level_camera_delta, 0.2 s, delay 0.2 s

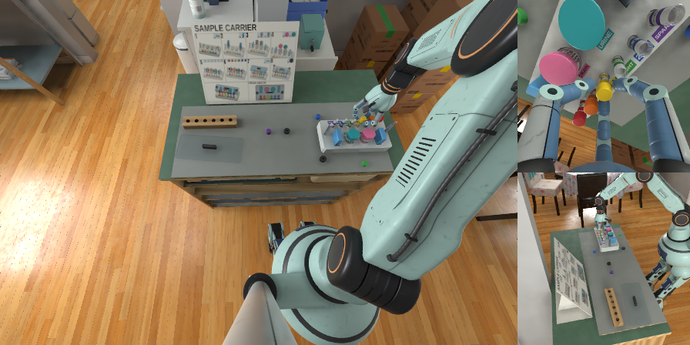R 426 573 457, 1 100 0, -15 0 99, 28, tips 0 -21 147, 19 11 146, -19 11 147. Base. Camera 1493, 0 93 36, 100 0 0

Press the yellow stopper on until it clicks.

R500490500500500500501t500499500i500500500m500500500 B500500500
